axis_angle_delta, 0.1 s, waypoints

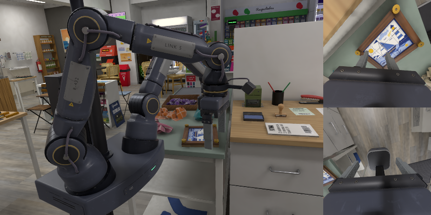R 445 5 306, 0 0 -100, 0 -100 0, 110. L 200 632 134, 0 1 -100, -52 -86 -1, 50. Base. Camera 628 -571 576, -50 82 -28, 86 50 -8

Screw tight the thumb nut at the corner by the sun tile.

right position: 0.0 0.0 0.0; rotation: 0.75 -0.66 0.02 0.1
left position: -1.7 -6.6 3.7; rotation: -0.03 0.01 1.00 18.8
base: 0.1 0.0 0.0
